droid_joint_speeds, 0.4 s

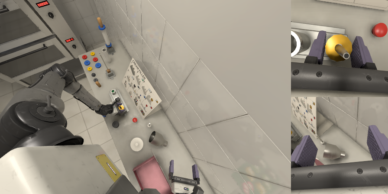R joints -46 -6 6 140 59 -49 115, 250 -155 394, 77 54 -35, 57 -82 0, 94. L joints 19 58 -103 89 -60 -37 -50, 245 361 106, 62 -21 -76, -31 -95 0, 47. Torso joints 677. Base. Head 45 69. Camera 200 40 1011, 26 26 -93, 71 -71 0

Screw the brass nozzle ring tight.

[0.00, 0.00, 0.00, 0.00, 0.00, 0.00, 0.00, 0.00, 0.04, 0.03, -0.02, -0.06, -0.33, 0.20, 0.10, 0.34, 0.000, 0.000, 0.000, 0.000, 0.00, 0.00]
